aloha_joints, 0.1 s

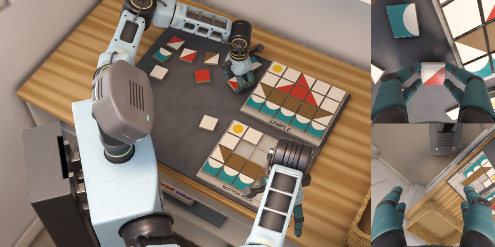R joints -28 134 56 115 -48 88 146, 372 -174 335, 0 0 -100, 0 100 0, 112, tips 19 -66 131, 19 66 131, -19 66 131, -19 -66 131. L joints 90 72 -108 94 -92 72 -51, 460 406 44, 0 0 -100, 29 -96 0, 41, tips 18 29 130, 19 -29 131, -19 -29 131, -19 29 131. Torso joints 700. Base. Camera 76 -668 1509, 10 54 -83, 97 -24 -4
[1.568, 1.253, -1.888, 1.638, -1.598, 1.250, -0.887, 0.37, 0.018, 0.029, 0.130, 0.019, -0.029, 0.131, -0.019, -0.029, 0.131, -0.019, 0.029, 0.131, -0.491, 2.346, 0.973, 2.010, -0.838, 1.539, 2.545, 1.00, 0.019, -0.066, 0.131, 0.019, 0.066, 0.131, -0.019, 0.066, 0.131, -0.019, -0.066, 0.131, 0.700, 0.000, 0.000, 0.000]

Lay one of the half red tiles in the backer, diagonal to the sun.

[1.609, 1.248, -1.856, 1.766, -1.611, 1.324, -0.669, 0.24, 0.018, 0.016, 0.128, 0.019, -0.010, 0.125, -0.019, -0.009, 0.125, -0.019, 0.009, 0.125, -0.491, 2.345, 0.972, 2.010, -0.839, 1.539, 2.545, 1.00, 0.019, -0.066, 0.131, 0.019, 0.066, 0.131, -0.019, 0.066, 0.131, -0.019, -0.066, 0.131, 0.700, 0.000, 0.000, 0.000]
